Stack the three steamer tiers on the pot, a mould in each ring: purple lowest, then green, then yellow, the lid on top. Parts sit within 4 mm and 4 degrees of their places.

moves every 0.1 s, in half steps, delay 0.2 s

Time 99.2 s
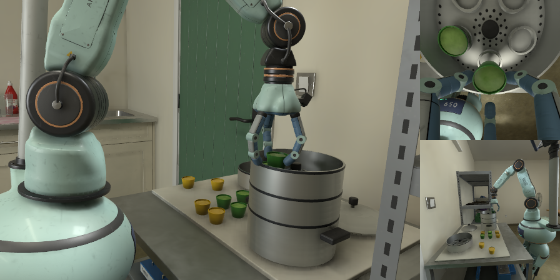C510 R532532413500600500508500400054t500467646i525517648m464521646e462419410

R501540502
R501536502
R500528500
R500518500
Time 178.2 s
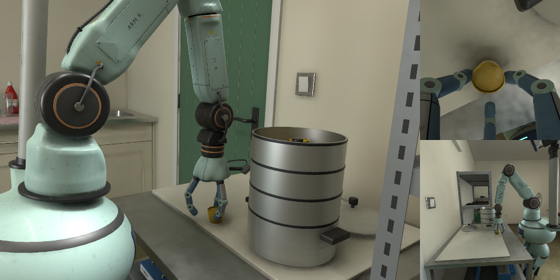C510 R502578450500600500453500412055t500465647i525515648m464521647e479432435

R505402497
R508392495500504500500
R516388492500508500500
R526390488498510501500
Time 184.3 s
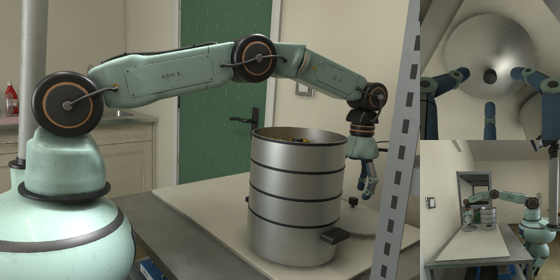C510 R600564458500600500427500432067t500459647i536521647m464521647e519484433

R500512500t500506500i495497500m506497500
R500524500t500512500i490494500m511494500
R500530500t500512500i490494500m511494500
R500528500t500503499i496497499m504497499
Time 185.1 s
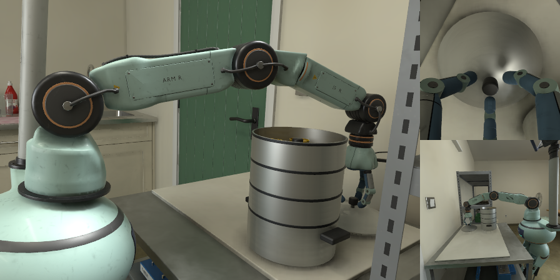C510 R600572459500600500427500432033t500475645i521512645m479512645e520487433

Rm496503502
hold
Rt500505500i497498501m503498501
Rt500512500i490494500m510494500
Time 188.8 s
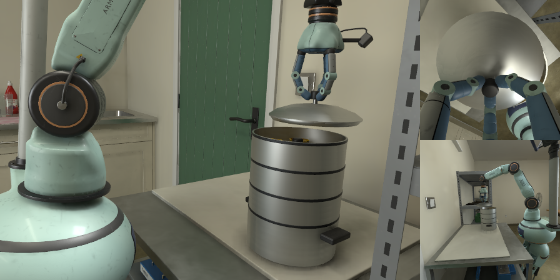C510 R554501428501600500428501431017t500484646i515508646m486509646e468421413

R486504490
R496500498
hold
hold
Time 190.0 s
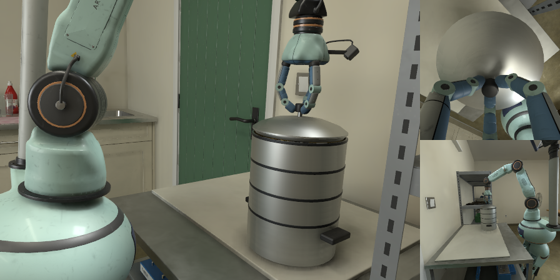C510 R548507424500600500428500431017t500484646i514508646m485508646e466420412

R498504501
hold
hold
Rt500510495i487492493m513492493
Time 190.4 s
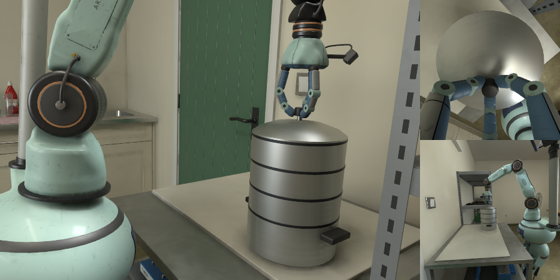C510 R548509424500600500428500431017t500484646i514508646m485508646e466420413

R502500499t500499500i499500500m501500500
R502498499t500498500i502501500m498501500
R500494500t500496500i503502500m497502500
R495486508t500490500i509505500m491505500
R490478518500496500500t500477500i520512500m480512500
R482468535500492500500t500469500i531518499m472516500
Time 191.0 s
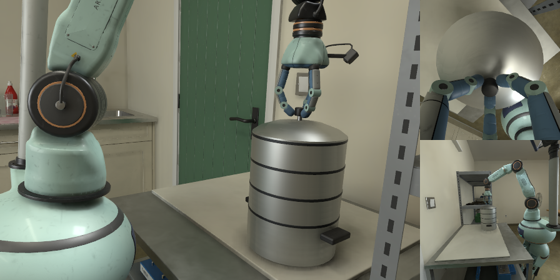C510 R548508424500600500428500431024t500480646i517510646m483510646e465420413

R473460551500488500500t500471500i528516500m473516500
R463462569500482500500i518510500
R458472582500480500500i507504500
R453484592500478500500t500497500m497502500
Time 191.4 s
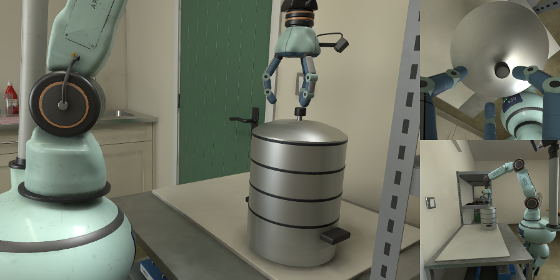C510 R543500433500600500433500426089t500447646i546527647m455526647e460418414

R449494597501476502500
R449500597501476502500
R450502596501476502500
R454502587503478501500
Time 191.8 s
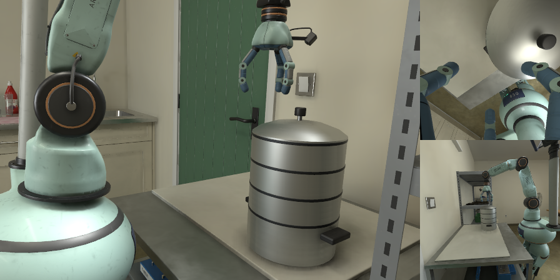C510 R532497453500600499447500415100t500442646i550529647m450529647e455417417

R460500574503482501500
R473500553501486502500
R484500534501492502500
R493502514
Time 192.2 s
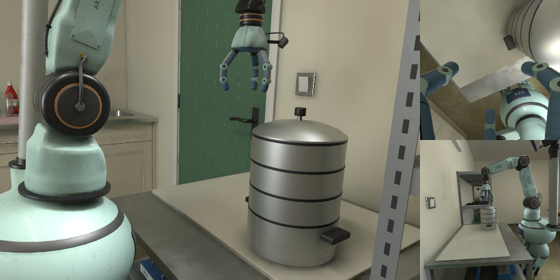C510 R522497471500600500461500408100t500442646i550529647m450529647e455418420

R498500504502498499500
hold
R500500500500500500500
hold
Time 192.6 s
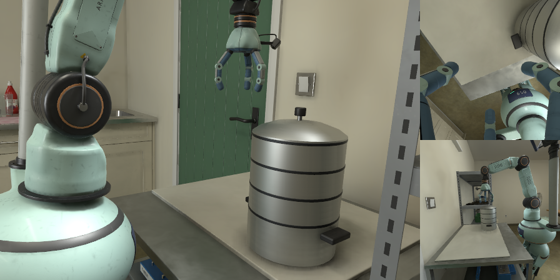C510 R521498474501600500463500407100t500442646i550529647m450529647e454418421

hold
hold
hold
hold
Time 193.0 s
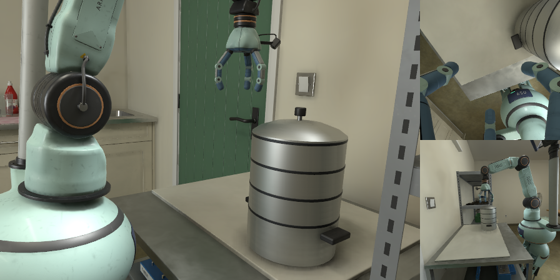C510 R521498474500600500463500407100t500442646i550529647m450529647e455418421

hold
hold
hold
hold
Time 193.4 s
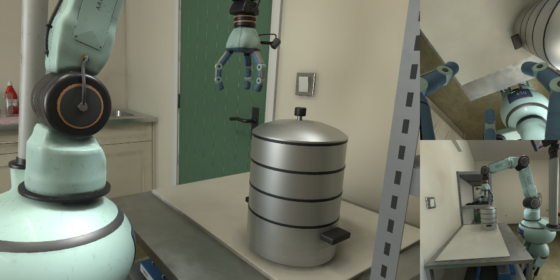C510 R521498474500600500463500407100t500442646i550529647m450529647e455418421

hold
hold
hold
hold
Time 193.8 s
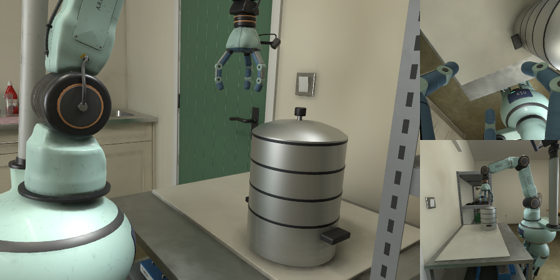C510 R521498474500600500463500407100t500442646i550529647m450529647e455418421

done
